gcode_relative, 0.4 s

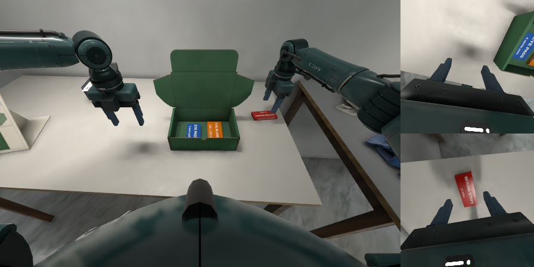R 620 -293 74, 1 0 -100, -100 -9 -1, 72. L 451 226 136, 1 0 -100, 0 -100 0, 70. Base. Head 0 49. Camera 107 0 469, 66 0 -75, 0 -100 0

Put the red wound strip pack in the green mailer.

T1 G91 G1 X0.9 Y3.0 Z-43.4 A0.0 B-0.1 C0.4 S61.3
